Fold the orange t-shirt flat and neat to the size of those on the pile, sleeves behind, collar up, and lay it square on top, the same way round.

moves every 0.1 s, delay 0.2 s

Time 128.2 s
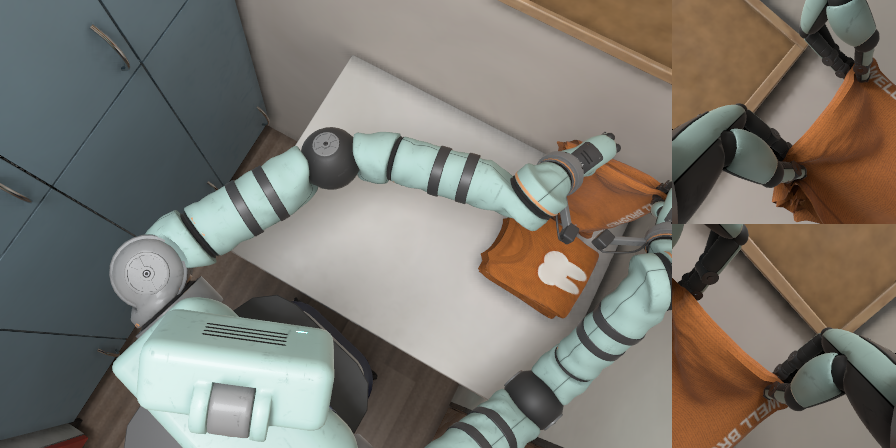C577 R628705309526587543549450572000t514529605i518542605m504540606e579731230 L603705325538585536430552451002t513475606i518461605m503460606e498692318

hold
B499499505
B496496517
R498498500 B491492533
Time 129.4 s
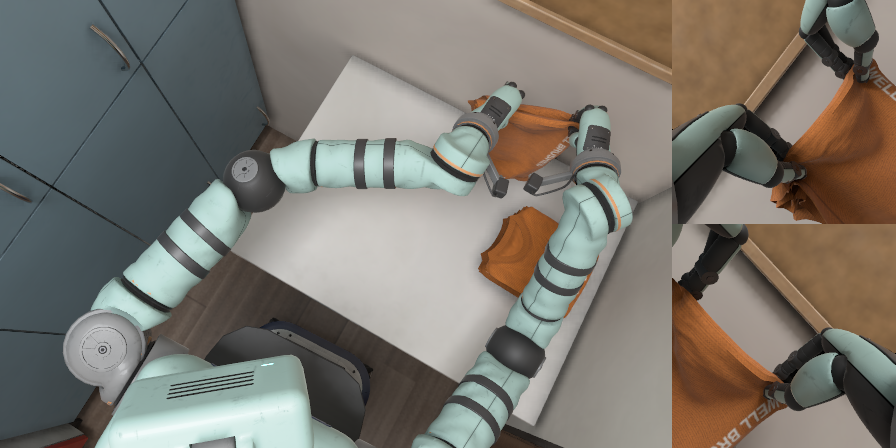C577 R592705342511587549522450584000t514529605i518542605m504540606e572731251 L563705349524585547451552430002t513475606i518461605m503460606e467692307

B496497513
hold
hold
hold
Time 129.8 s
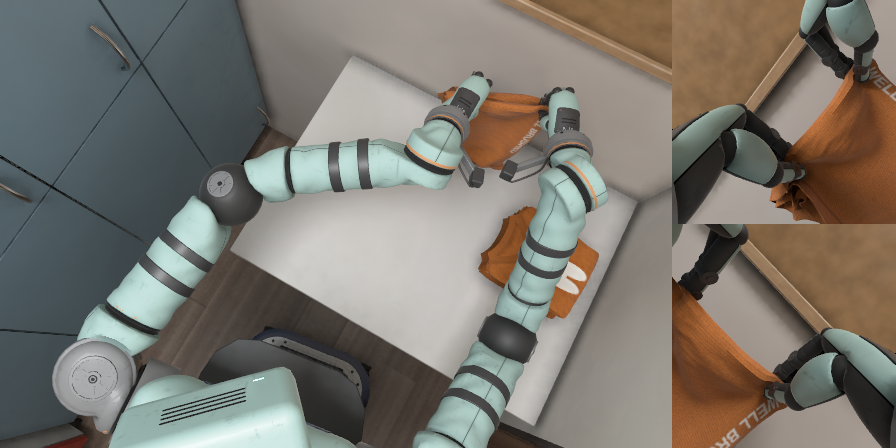C577 R585705346508587549518450585000t514529605i518542605m504540606e571731254 L557705351522585548454552428002t513475606i518461605m503460606e462692304

hold
hold
hold
hold
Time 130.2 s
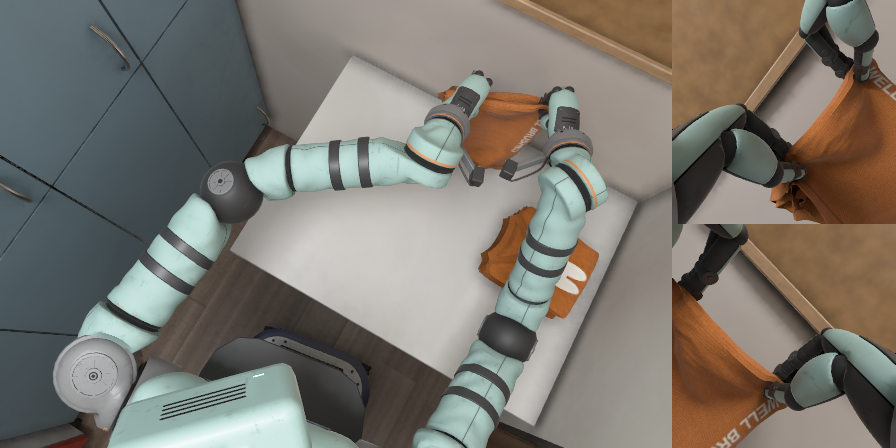C577 R586705346508587549518450585000t514529605i518542605m504540606e571731254 L557705351522585548454552428002t513475606i518461605m503460606e462692304

hold
hold
Re510495495
R498497499e526486485
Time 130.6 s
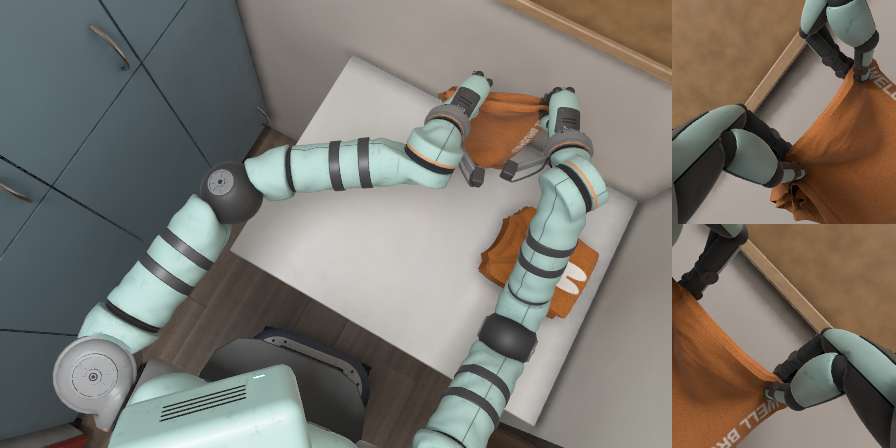C577 R586705346508587549518450585000t514529605i518542605m504540606e571731254 L557705351522585548454552428002t513475606i518461605m503460606e462692304

Re534478480
Re534473479
Re530470480
R498498499e525466481
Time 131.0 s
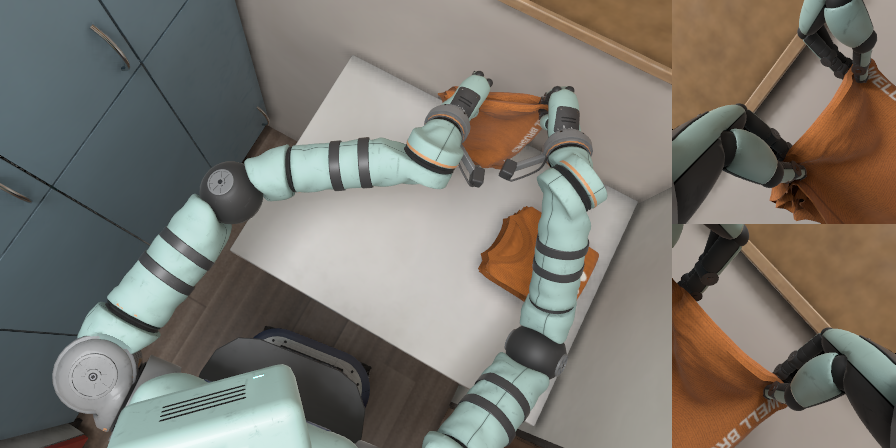C577 R586705346509587549518450585000t514529605i518542605m504540606e584723246 L557705351522585548454552428002t513475606i518461605m503460606e462692304

Re521464483
Re517462485
Re512463488
Re508463489
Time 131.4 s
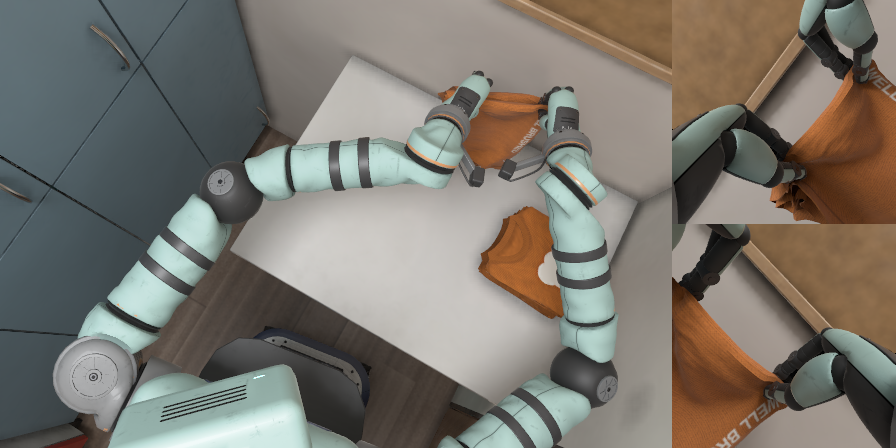C577 R585705346509587549518450585000t514529605i518542605m504540606e594707238 L557705351522585548454552428002t513475606i518461605m503460606e462692305

Re504464493
Re501465495
R498498499e499468495
Re496468499
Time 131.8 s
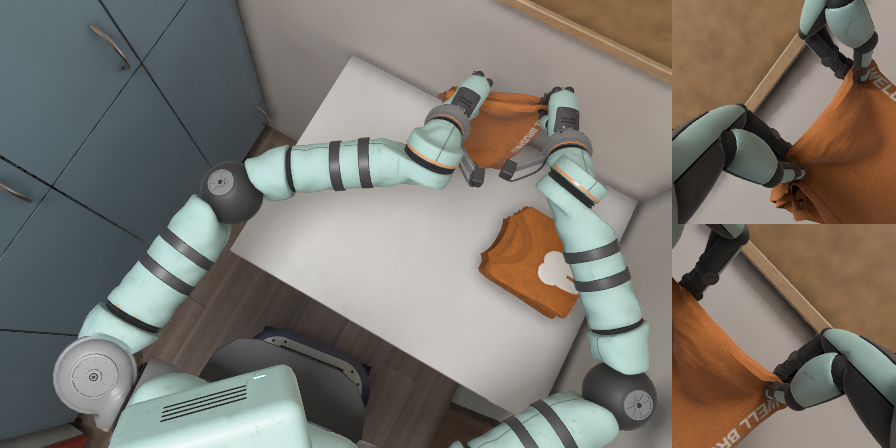C577 R585705346508587549518450585000t514529605i518542605m504540606e596691233 L557705351522585548454552428002t513475606i518461605m503460606e462692304

R496498499e495473500 L496498499
R491497498e496485502 L490498500
R484497498499501500500 L484497500499501500500
R479498499 L480497500498502500500
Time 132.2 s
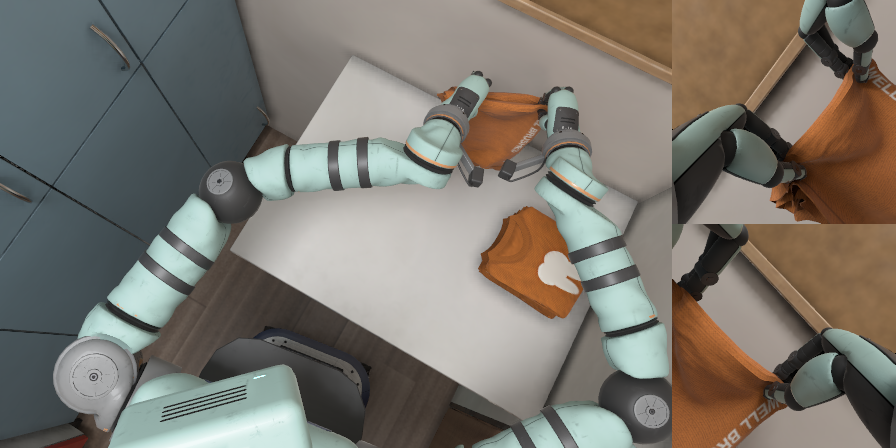C577 R584705346508586550518450585000t514529605i518542605m504540606e595680232 L555705351522585548454552428002t513475606i518461605m503460606e461692306

R476497499498501500500 L478497501
R474497498498501500500 L475497500499502501500
R472497496499501500500 L473498499498502501500
R470497495499501500500 L472497498498502500500t502475491i498512494m501508496
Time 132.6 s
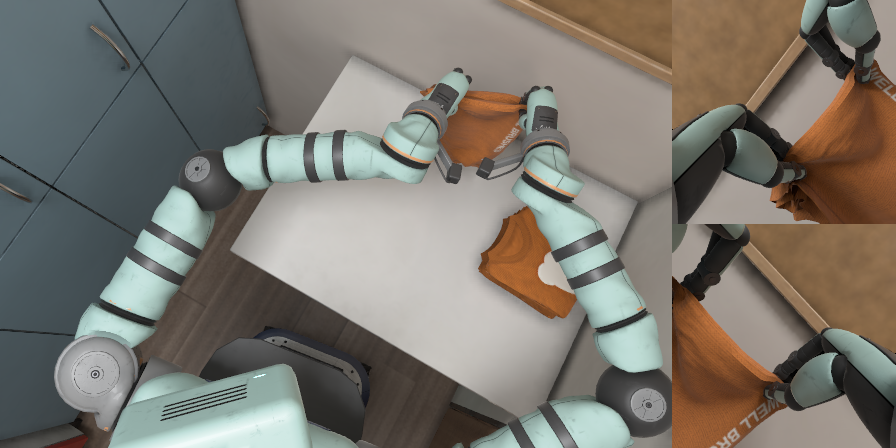C577 R575705345509588547520452585000t514529605i518542605m504540606e593679235 L546704352523586546452551428002t513475606i518461604m503460606e451694311

R469497495498502500500 L470497498498502500500t502471489i498514493m501509495e471501510
R466497494498502500500 L468498498498503501500t503468487i497516491m501510494e469500509
R465497493498502501500 L467498496497503501500t503465484i496519489m501511493e468501507
R464497491498502501500 L466497494497502501500t504463482i496521488m501513492
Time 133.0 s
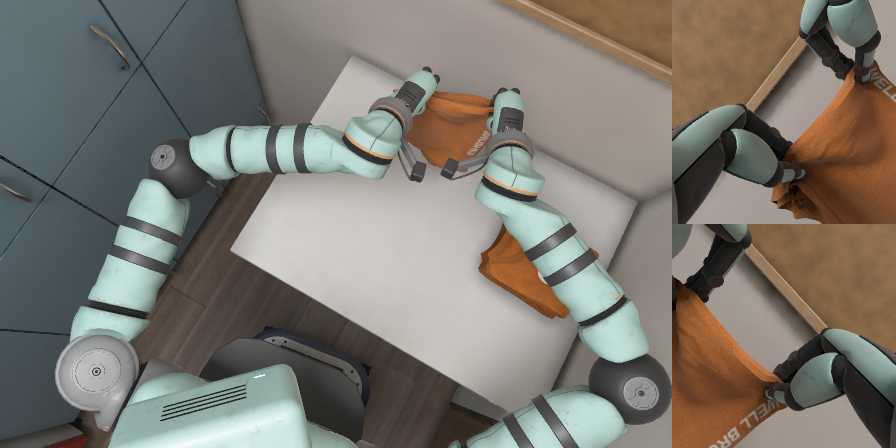C577 R561704343510589545522454586000t514529605i518542605m504540606e590677239 L534704351524587542449549429001t514474606i518460605m504460606e438695316

R465497489497502500500 L466497493498503501500t504461480i496522487
R466498488497502500500 L466498492497503501500
R465498486498502500500 L467498490497503500500
R466498484498502500500 L468498488497503500500
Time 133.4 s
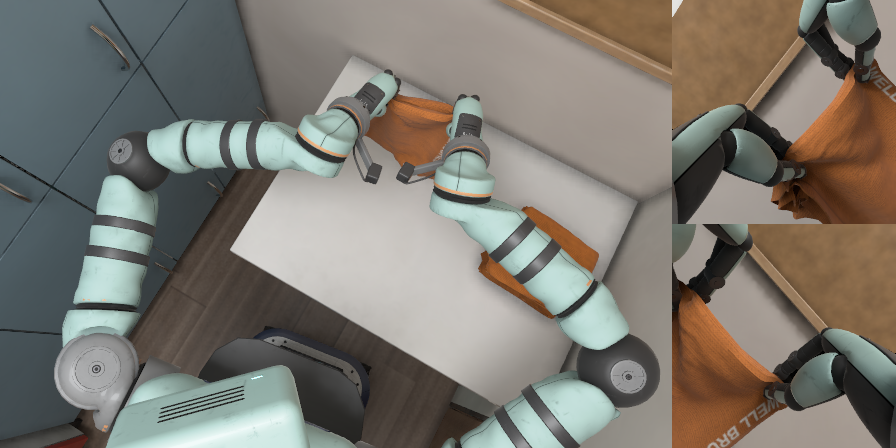C577 R546704339510590542525457587000t514529605i518542605m504540606e585674244 L519704349525589538446545430001t513474606i518460605m503461606e423696318

R468498482497502501500e487488509 L469498486497503501500
R469498480497502501500 L470498484497503502500
R470499479497502501500 L471499483496503501500
R470499478497503501500 L472499482496503501500
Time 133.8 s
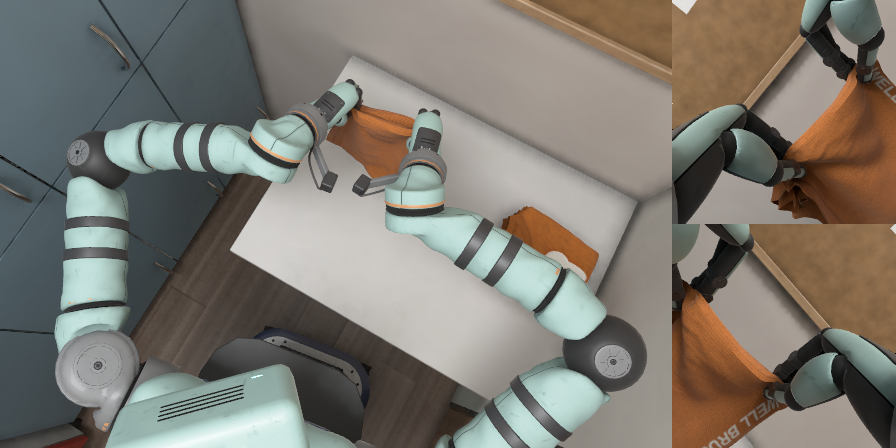C577 R532704332511592538528460587000t514529605i518542605m504540606e580669249 L505704343526591534442542431001t513474606i518460605m503461606e408696318

R471500478497503501500 L472499481497503501500
R472500477497502500500 L473499480497503501500
R473500476497502500500 L474500480496503502500
R475500476497502501500 L475500479496503502500
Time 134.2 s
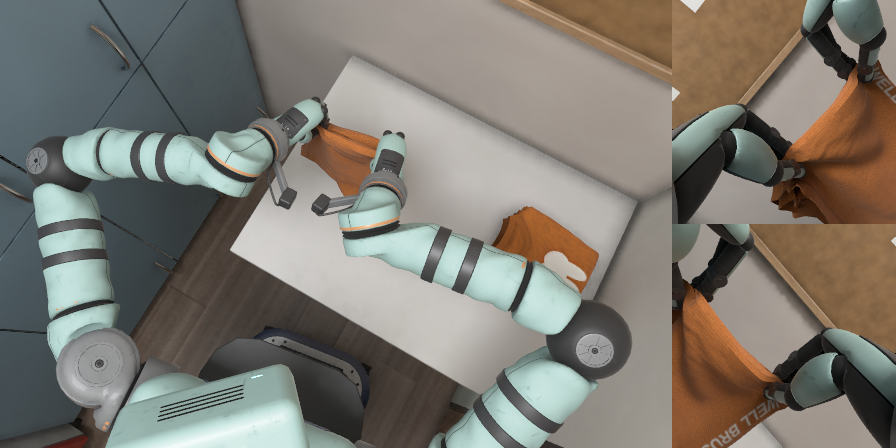C577 R518704323511593534532464588000t514529605i518542605m504540606e572663252 L492704335527592528438539432001t513474606i518460605m503461606e395694314

R476500476497502501500e479482503 L477500479497503501500
R478500476497502501500e478479500 L479500479497502501500
R480500477497502501500 L481500479497502501500
R482500478498502501500 L483500480498502501500
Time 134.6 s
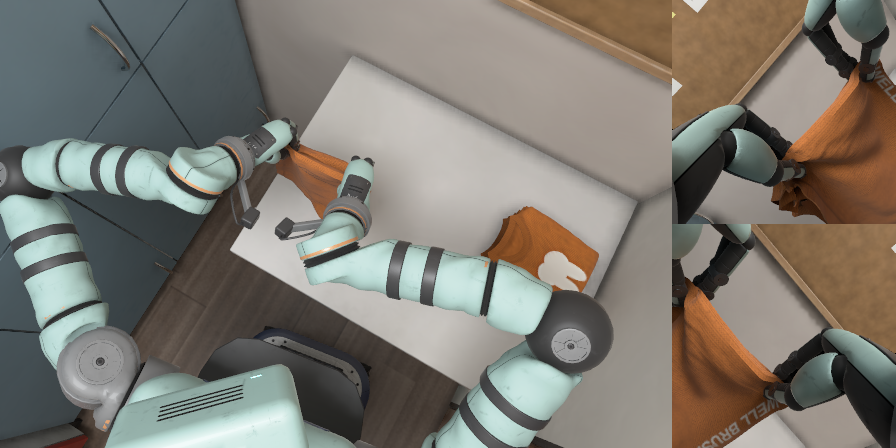C577 R508705312511595530535468588000t514529605i518542605m504540606e563654253 L481705326526594523435535433001t514474606i518460605m503461606e383691309

R485501479498502501500 L485500481498502501500
R487500481 L487500482498502501500t503464483i496521488m502511493
R488500483498501500500 L488500484498502501500t503467485i497519490m502510494
R490500484498501500500 L490499486498501501500t502471488i497516492m501509495
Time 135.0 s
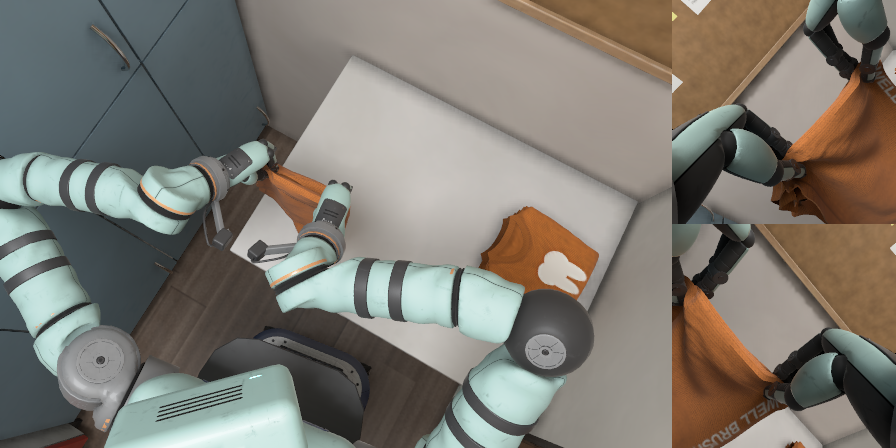C577 R500706304511595528538470588000t514529605i518542605m504540606e555648253 L474706318526595520432532434001t514474606i518460605m503461606e375689304

R492500487499501501500 L493500488498501501500t501477492i498512494m501507496
R497499492 L497499493
hold
hold
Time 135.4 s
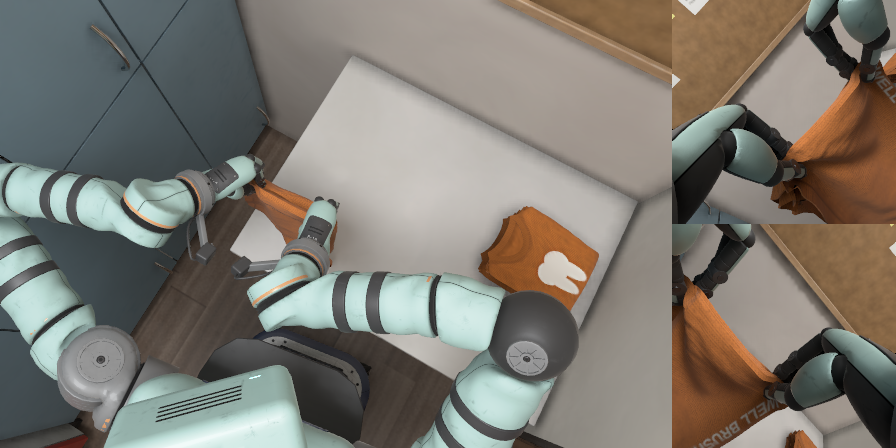C577 R496706299511596526539472588000t514529605i518542605m504540606e551645252 L470706314525595517431530434001t513474606i518460605m502461606e371687300

R501499499
hold
hold
R501498498 L501498497
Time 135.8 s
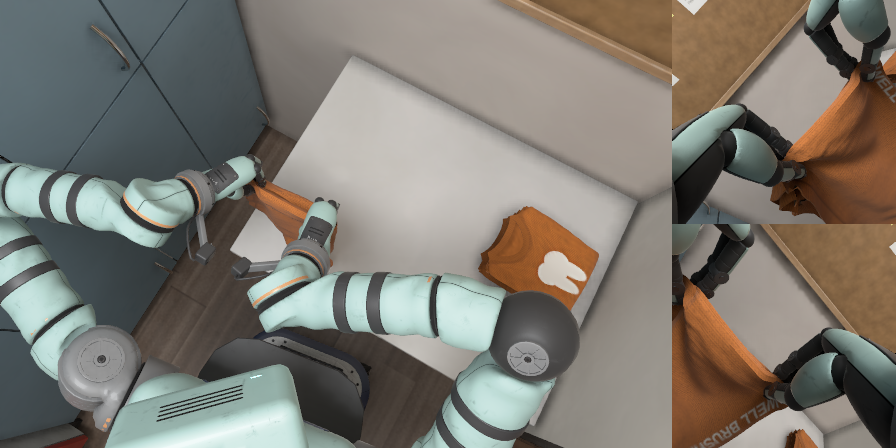C577 R496706299511596526539472588000t514529605i518542605m504540606e551645252 L471706314525595517431530434001t513474606i518459605m502461606e371687300

R502499497
R502499498
hold
hold
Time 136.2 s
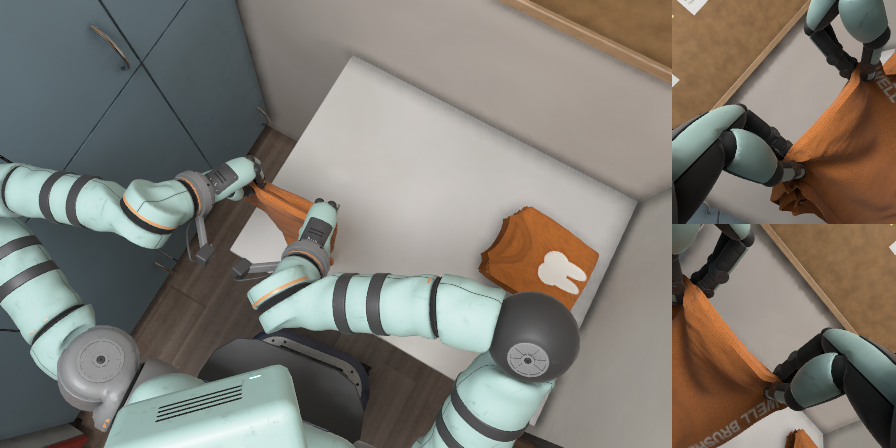C577 R497706299511596526539472588000t514529605i518542605m504540606e551645252 L471706313525595517431530434001t513474606i518459605m502461606e371687301

hold
hold
R503502502499500500500 L503502502
R505505506498500501500 L505505506499500501500
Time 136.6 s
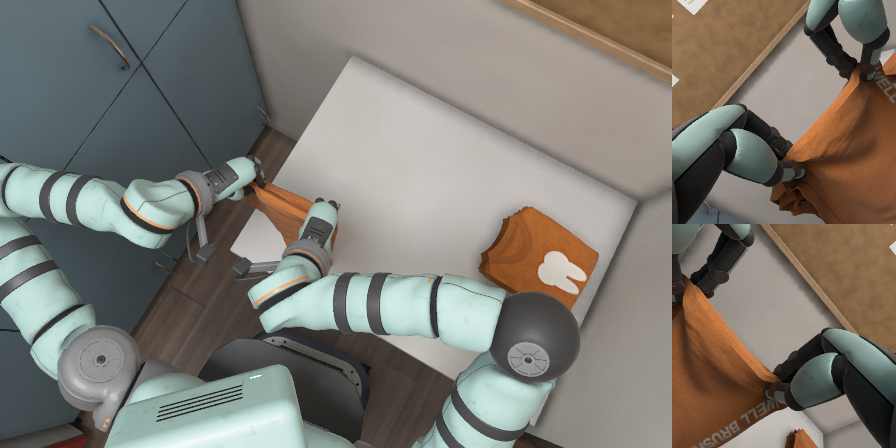C577 R497706299511596526539472588000t514529605i518542605m504540606e551645252 L471706314525595517431530434001t513474606i518459605m502461606e371687301

R507507509498500501500 L507507510497500501500
R508509511498499501500 L508509511497500501500
R508511512497499502500 L507510512497500502500
R508512513497499502500 L508511513497500502500
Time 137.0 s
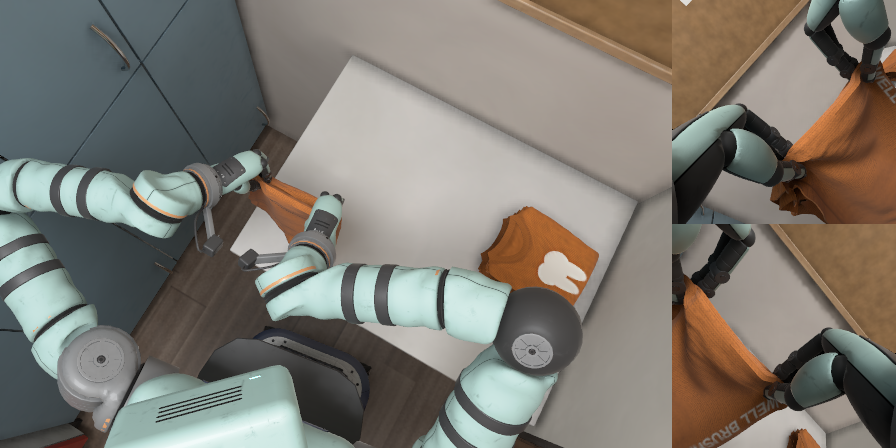C577 R499710303509597523539476589000t514529605i518542605m504540606e555649254 L473710318524596514431527433001t513474606i518460605m502461606e374690303

R509513514497499502500 L509513514497500502500
R510514515496499502500e514524509 L509514515497499502500
R510516516497499502500 L510516516497499502500
R510518517498500502500 L510518517498500501500
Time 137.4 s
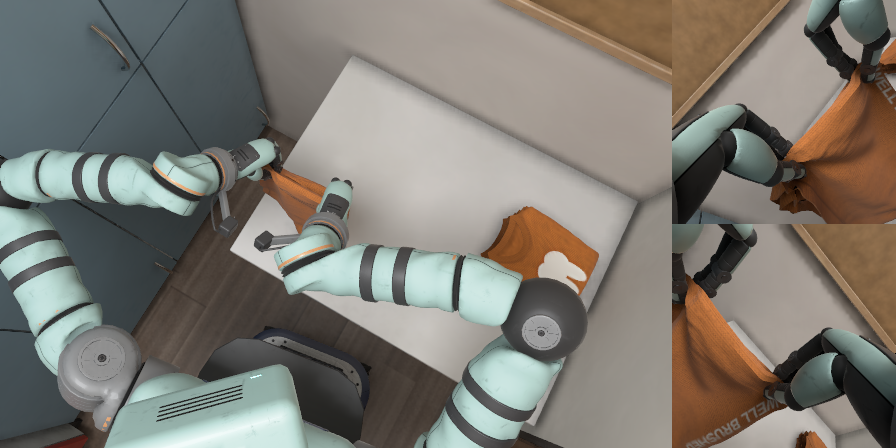C577 R503716310506598517538482591000t514529605i518542605m504540606e560658258 L477716324521597509430521432001t513474606i518460605m502461606e379695307

R511520517498500501500 L510519518498500501500t501475491i498513494
R511521517498499501500 L511520518498500501500t502472489i498515492m502508495
R511522518497499502500 L511522518498500502500t502469487i497517491m502509495
R512523519497499502500 L512523519497499502500t503466485i496519490m502510494
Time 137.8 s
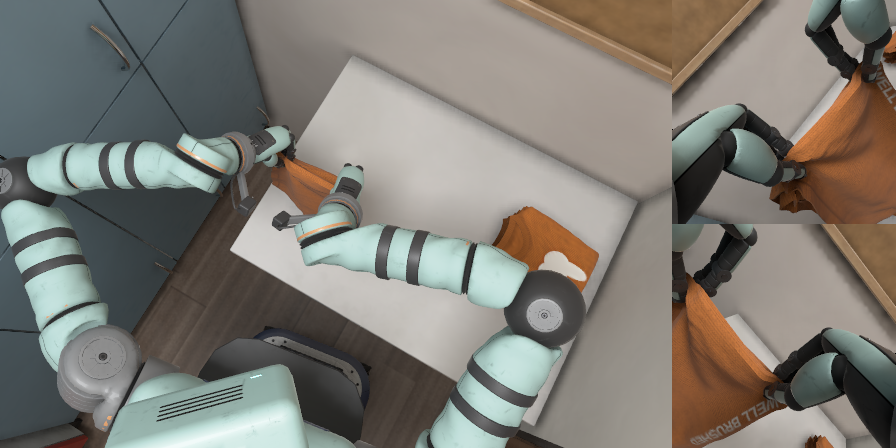C577 R507726318504599513538487591000t514529605i518542605m504540606e564668261 L482726333519598504430516431001t514474606i519460605m503461606e384701310

R513524520498499502500 L512524520497499501500t503463482i496521488m500512493
R512525520498499502500 L512524520498500501500t504461480i496523487m500513492
R512525520498500501500 L512524520498500501500
R513524520498500501500 L512524520498500501500
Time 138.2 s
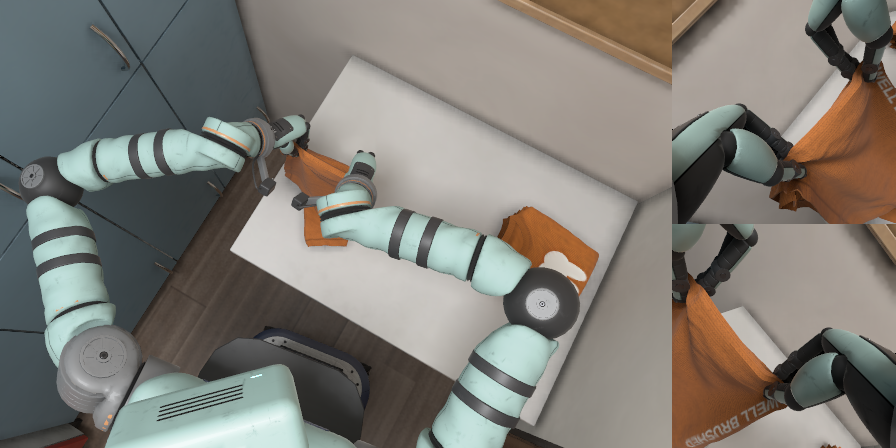C577 R513737327501600508537492592000t514529605i518542605m504540606e566679264 L487737342516599500429511430001t514474606i518461605m503461606e391709312

R512524519 L512524520499501501500
R512525519499500502500 L512524520499500501500
R512525520498500502500 L512524520498500501500
R512524519498500501500 L512523519498500501500
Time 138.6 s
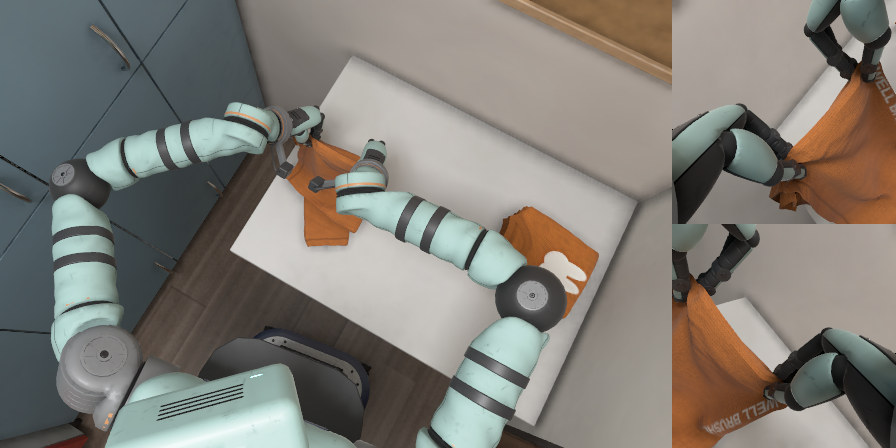C577 R518749337499600505538496593000t514529605i518542605m504540605e566689266 L492749351514599496429507430001t513474606i518461604m504461606e399715314

R511523518499500501500 L511522519499500501500
R510523517499500502500 L510522518499500501500
R510521517498500502500 L510521517499500501500
R510520516 L510519516499500501500
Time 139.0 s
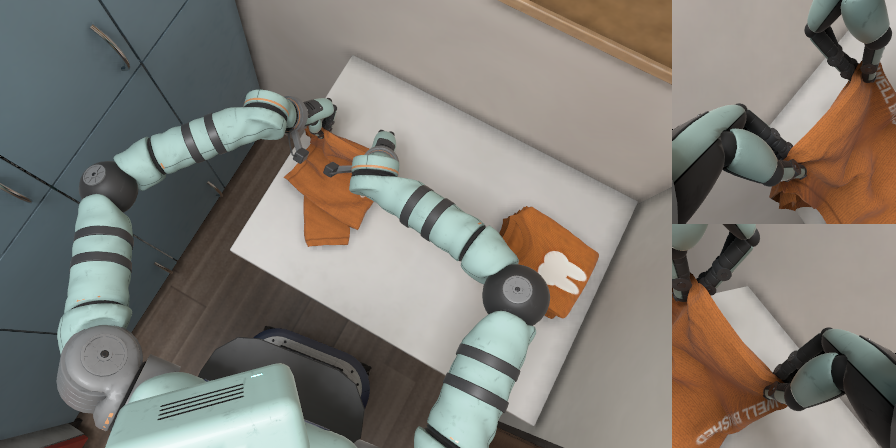C577 R523761345497600501538500593000t514529605i518542605m504540605e564698267 L497761360512599492428503430001t514474606i518461604m504461606e408720314

R509520515499500501500 L509518515499500501500
R508518514499500501500 L508518514499500501500
R508516512499500501500 L507516513499500501500
R507515511499500501500 L507514512
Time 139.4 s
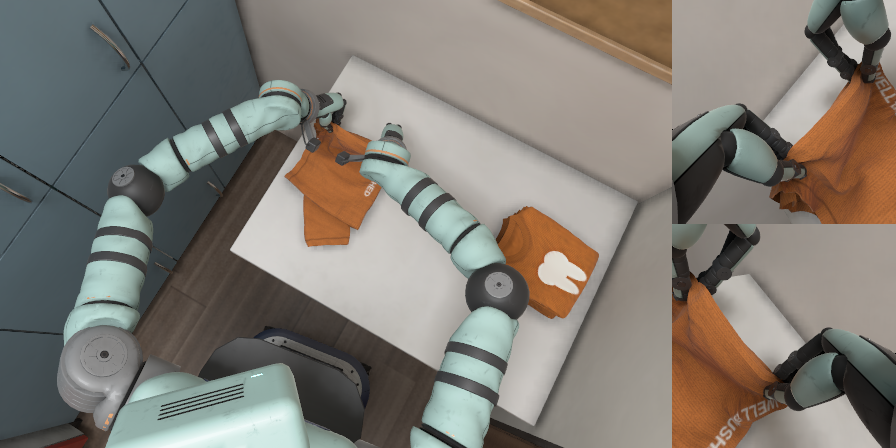C577 R527770352495600498537503593000t514529605i518542605m504540605e559706269 L501770367510599489428500431001t514474606i518461605m504461606e419723314

R506513510 L506513510500500501500
R505511509500500501500 L505511509499500501500
R504510507499500501500 L504509508
R504508506 L504508506
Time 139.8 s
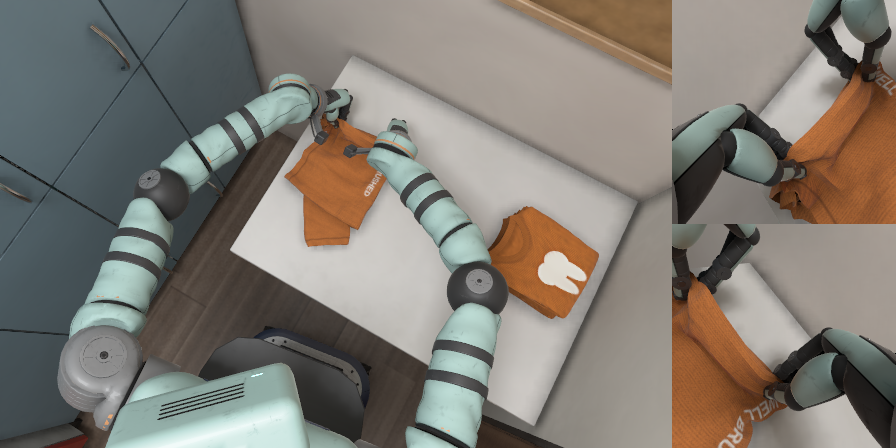C577 R530777357494600496537506593000t514529605i518542605m504540605e553711271 L504777373509599487428498431001t514474606i518461605m504461606e429725313

R502504502 L502504502t503463482i497520488m501511493
Lt503465485i497518490m501510494
R500498498 Lt502473490i498514493m501507496
Lt501477492i498512494m501506496
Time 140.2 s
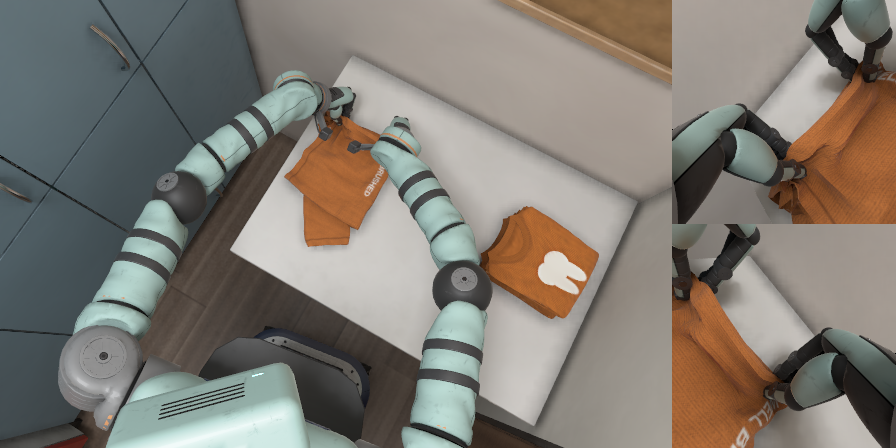C577 R531780359494600496537507593000t514529605i518542605m504540605e550714271 L505780375509599487428498431001t514474606i518460605m504461606e434725312

hold
hold
hold
hold
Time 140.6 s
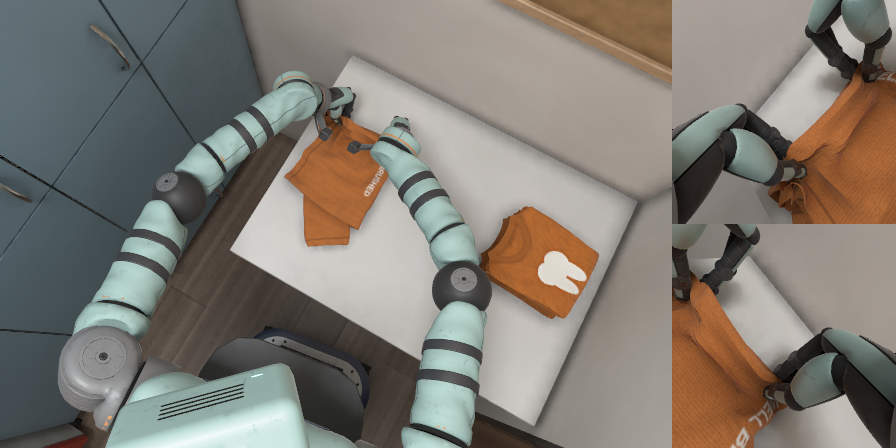C577 R531780360494600496537506593000t514529605i518542605m504540605e549714271 L505780375509599488428498431001t514474606i519460605m507460606e434725312

L499498497
hold
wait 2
R501498500501500499500 L500498500501500500500
R503498502502500499500 L502498503502500499500
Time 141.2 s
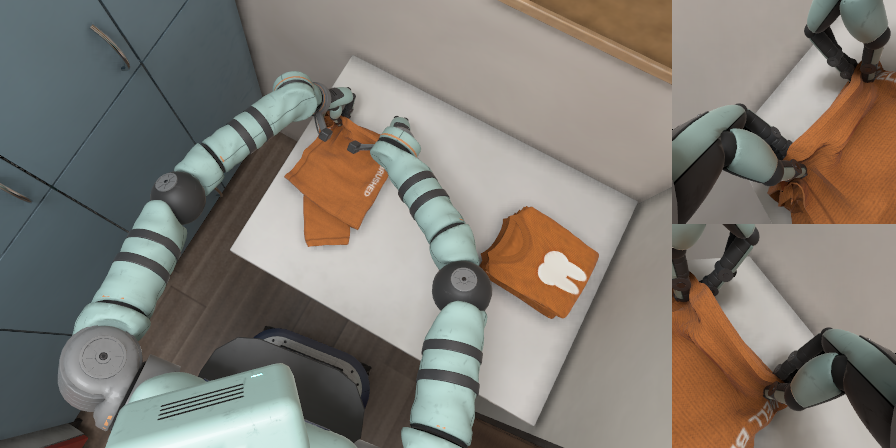C577 R531780360494600496537506593000t514529605i518542605m504540605e549714271 L505780374509599488428498431001t514474606i519460605m507460606e433725312

R503498503503500499500 L503498504503500499500
R503499504503500498500 L502498503503500499500
R503499504503500498500 L502497503503500498500
R503498503503500499500 L502498503503499498500
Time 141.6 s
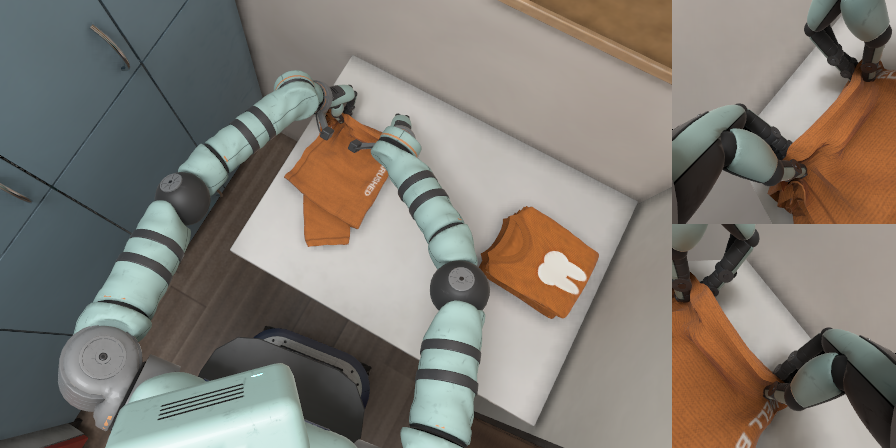C577 R533780362496600499537502593000t514529605i518542605m504540605e548714272 L507780377510599491428501431001t514474606i519460605m507460606e436725311

L501498501
hold
L500497498
hold
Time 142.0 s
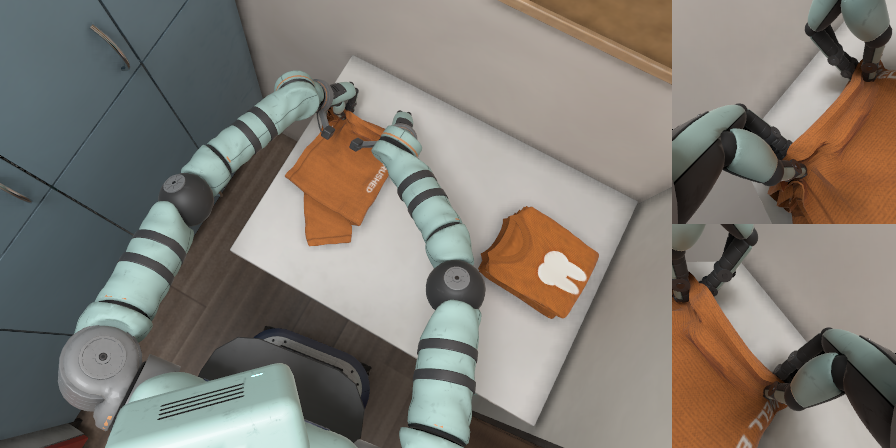C577 R533780363497600502537500593000t514529605i518542605m504540605e547715272 L507780378512599493429504430001t514474606i519460605m507460606e437725311

hold
hold
R500498499501500499500t503532484i498480489m500490494 L500498498501500499500t500479493i498510496m497506497
R501498500503500498500t501518493i499493496m500500498 L500498499502500499500t499489496i499500499m497498499
R501498500503500498500t499499499i500509500m499513500 L500497500503500499500t498501498i499486502m498487500
